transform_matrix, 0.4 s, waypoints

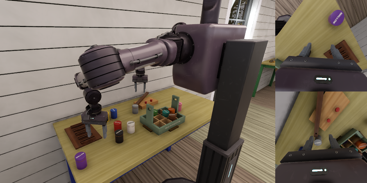R 523 5 153, 0 0 -100, -70 -71 0, 53. L 266 462 110, 0 -1 -100, 71 71 -1, 68. Base. Camera -340 669 575, 75 -55 -37, -60 -80 0
right matrix: 0.709 -0.705 -0.001 0.523 -0.705 -0.709 0.004 0.005 -0.004 -0.002 -1.000 0.153; gripper: 0.053
left matrix: -0.709 0.706 -0.002 0.266 0.706 0.709 -0.005 0.462 -0.002 -0.005 -1.000 0.110; gripper: 0.068
base: 0.000 0.000 0.000

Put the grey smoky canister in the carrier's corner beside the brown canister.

right matrix: 0.709 -0.705 -0.001 0.523 -0.705 -0.709 0.004 0.004 -0.004 -0.002 -1.000 0.154
left matrix: -0.705 0.709 0.005 0.243 0.709 0.705 -0.002 0.548 -0.005 0.002 -1.000 0.105
